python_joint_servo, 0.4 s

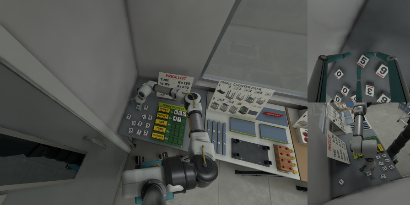R joints 74 17 -100 66 -91 53 -22, 600 82 36, 10 30 -95, -32 -89 -32, 56, tips 0 -35 200, 30 17 200, -29 18 199. Torso joints 449. Base. Camera 45 -13 1154, 45 -5 -89, -12 -99 0
arm.servo_j([1.297, 0.302, -1.744, 1.148, -1.592, 0.930, -0.389])
arm.gripper.move(0.056)
arm.move_thumb(0.000, -0.035, 0.200)
arm.move_index(0.030, 0.017, 0.200)
arm.move_middle(-0.029, 0.018, 0.199)
torso.move(0.449)
base.move(0.000, 0.000, 0.000)

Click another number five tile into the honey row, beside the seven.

arm.servo_j([1.277, 0.302, -1.745, 1.142, -1.595, 0.910, -0.397])
